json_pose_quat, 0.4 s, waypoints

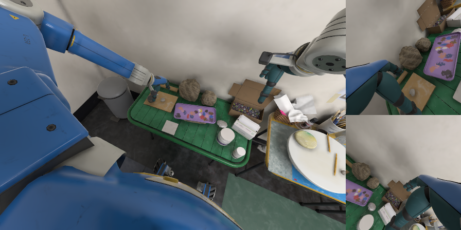R 498 -108 363, 0 0 -100, 100 0 0, 96, tips 15 -12 123, 21 106 124, 4 106 125. L 525 288 114, 0 0 -100, -97 26 0, 96, tips 15 12 123, 22 -106 124, 4 -106 126. Base. Camera 115 29 662, 48 22 -85, 42 -91 0
{"right": {"position": [0.498, -0.108, 0.363], "rotation": [0.000, 0.707, 0.707, -0.001], "gripper": 0.096, "thumb": [0.015, -0.012, 0.123], "index": [0.021, 0.106, 0.124], "middle": [0.004, 0.106, 0.125]}, "left": {"position": [0.525, 0.288, 0.114], "rotation": [0.001, 0.609, -0.793, -0.001], "gripper": 0.096, "thumb": [0.015, 0.012, 0.123], "index": [0.022, -0.106, 0.124], "middle": [0.004, -0.106, 0.126]}, "base": [0.000, 0.000, 0.000]}

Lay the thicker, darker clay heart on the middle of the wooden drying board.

{"done": true}
